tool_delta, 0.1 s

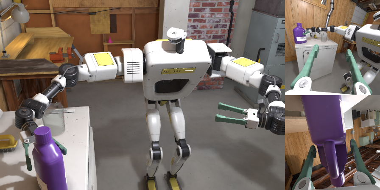R -357 689 766, 62 26 -74, 77 0 64, 124. L 365 600 992, -93 0 36, 36 0 93, 100. Camera 837, 1 46 89, 100 -2 0

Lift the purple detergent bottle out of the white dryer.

R500500520500500500500 L500500500
